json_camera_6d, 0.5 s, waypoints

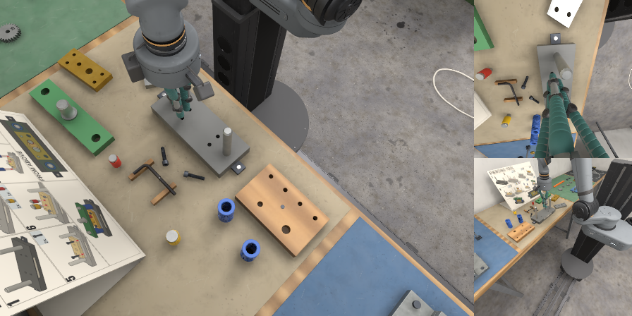R -115 -103 706, -3 39 92, 10 -92 39, 6. Base. Camera 1564, 5 -39 -92
{"arm": {"position": [-0.115, -0.103, 0.706], "rotation": [-0.994, -0.106, 0.007, 0.100, -0.916, 0.387], "gripper": 0.006}, "base": [0.000, 0.000, 0.000]}

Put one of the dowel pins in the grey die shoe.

{"arm": {"position": [-0.116, -0.101, 0.711], "rotation": [-0.994, -0.108, 0.001, 0.100, -0.915, 0.391], "gripper": 0.000}, "base": [0.000, 0.000, 0.000]}
